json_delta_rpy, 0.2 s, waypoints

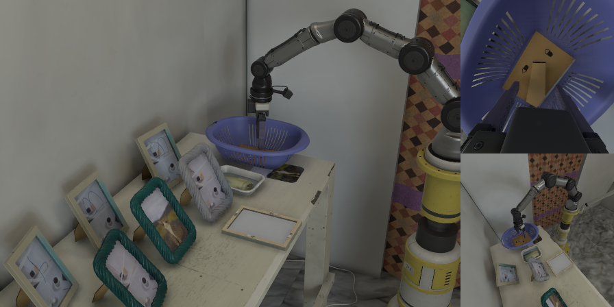R 398 -393 61, 2 0 -100, -29 -96 0, 67. Camera 1006 1082 883, -29 -83 -48, -94 33 -1

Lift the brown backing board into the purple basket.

{"arm": {"position": {"x": -6.7, "y": 6.0, "z": 43.0}, "grip": 0.94}}
